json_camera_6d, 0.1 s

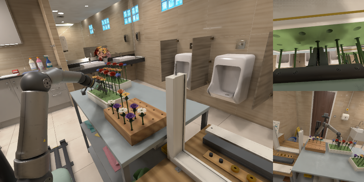R -243 -2 1032, 64 40 65, -63 -22 75, 5. Base. Camera 566, -10 -93 -35
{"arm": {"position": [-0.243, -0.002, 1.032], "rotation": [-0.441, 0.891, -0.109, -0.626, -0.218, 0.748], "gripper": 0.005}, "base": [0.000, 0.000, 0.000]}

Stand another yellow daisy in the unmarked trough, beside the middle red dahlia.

{"arm": {"position": [-0.243, -0.002, 1.033], "rotation": [-0.441, 0.891, -0.108, -0.626, -0.220, 0.748], "gripper": 0.022}, "base": [0.000, 0.000, 0.000]}
